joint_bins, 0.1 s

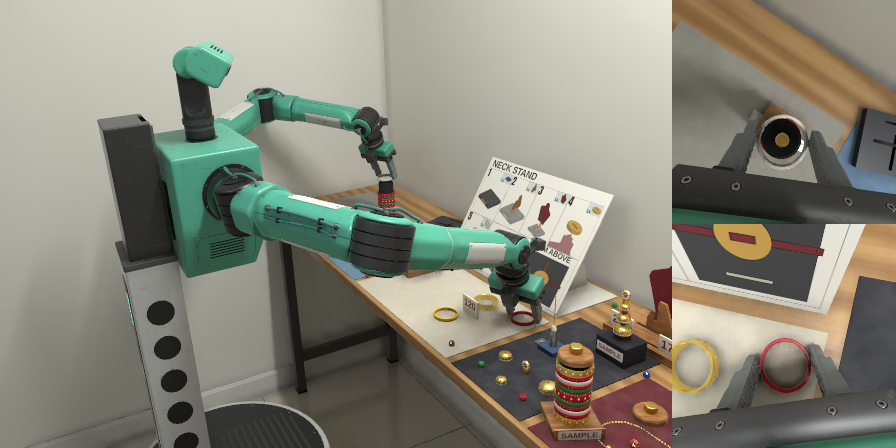R joints 100 74 -120 94 -86 45 -5, 616 -505 17, 39 16 -91, 38 -92 0, 55. L joints 104 42 -105 98 -105 78 81, 687 252 155, 38 17 -91, 39 -92 0, 55. Torso joints 563. Base. Camera -236 -1471 732, 36 86 -36, 91 -42 -7

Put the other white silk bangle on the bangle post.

128 128 128 128 128 128 128 127 125 128 127 128 125 126 129 127 128 128 128 128
